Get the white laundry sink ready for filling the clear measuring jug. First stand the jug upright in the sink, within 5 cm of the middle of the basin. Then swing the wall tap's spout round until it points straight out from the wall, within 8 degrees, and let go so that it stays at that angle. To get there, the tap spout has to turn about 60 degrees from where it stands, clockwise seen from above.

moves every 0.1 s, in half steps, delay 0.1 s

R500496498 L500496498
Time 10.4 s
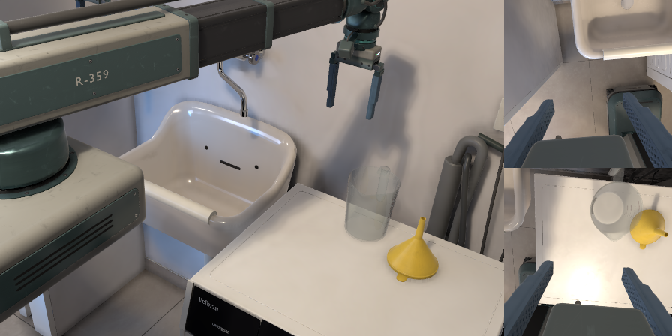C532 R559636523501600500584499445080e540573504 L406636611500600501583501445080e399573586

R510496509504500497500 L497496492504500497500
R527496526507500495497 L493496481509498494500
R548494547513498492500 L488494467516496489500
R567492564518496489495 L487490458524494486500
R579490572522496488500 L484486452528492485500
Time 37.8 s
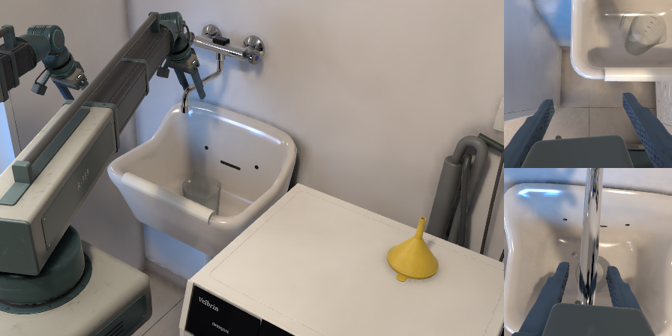C532 R468677624524591535583500445050e451620576 L400677592520591537588500453080e382620544

R501496496500500500506
R493496485
R480496465500498500510
R462496442
R450496421500500500509
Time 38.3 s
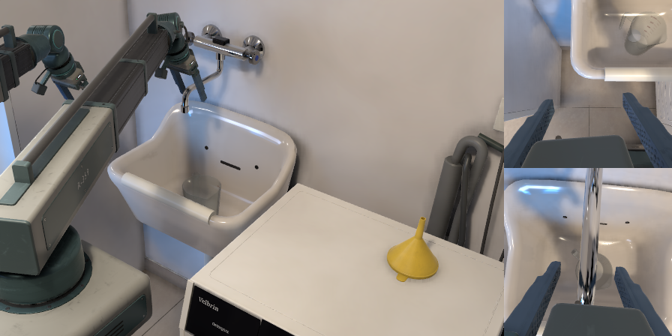C532 R465677620523591535584500445066e447620570 L400677592520591537588500453080e382620544

R447496414
R448496418500500500505
R456496428
R464496445
R478498463
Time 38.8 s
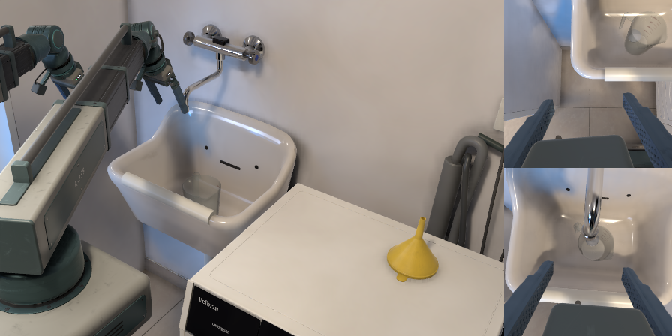C532 R452677600524591535584500445080e436620550 L400677592520591537588500453080e382620544

R491498483
hold
hold
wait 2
R501496496
R501496494
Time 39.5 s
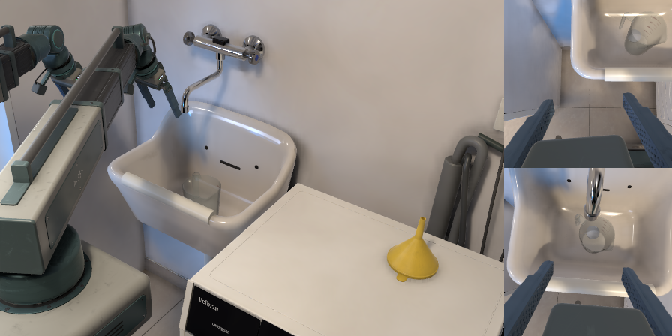C532 R450677597523591535584500445080e435620549 L400677592520591537588500453080e382620544

hold
hold
hold
hold
hold
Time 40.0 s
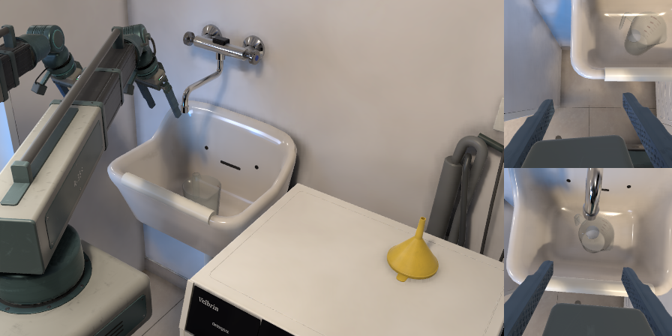C532 R450677596523591535584500445080e435620548 L400677592520591537588500453080e382620544

hold
hold
hold
hold
hold
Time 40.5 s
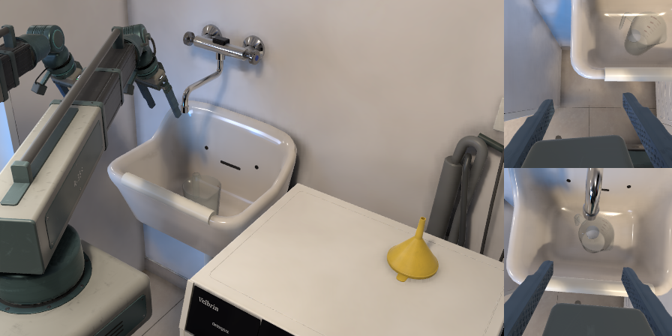C532 R450677596523591535584500445080e435620548 L400677592520591537588500453080e382620544

done
